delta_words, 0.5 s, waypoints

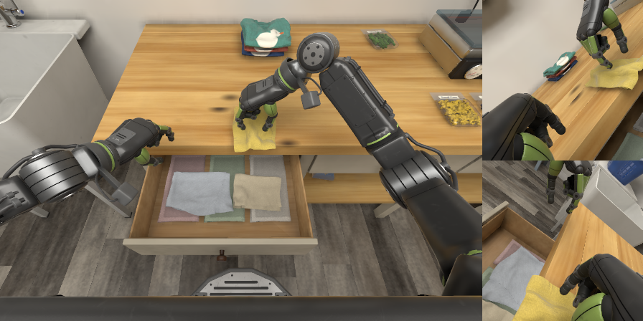R 34 431 389, -2 100 1, -100 -2 5, 25, tips 15 19 125, 15 75 125, 7 44 74, -10 40 66, -22 39 59. L -179 427 315, 20 91 37, -42 42 -80, 26, tips 15 -18 124, 15 -75 125, 6 -43 74, -10 -40 66, -21 -39 60. Base. Head 0 56. Camera 1327, 0 83 55, 100 0 0

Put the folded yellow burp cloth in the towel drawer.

R right 49 up 11 near 25 tipaway 5 cw 30 tipleft 14 open 19t500487500i500512500m500500500r500500501l500500500 L right 0t500499500i500500500m500500500r500500500l500500500 E500500
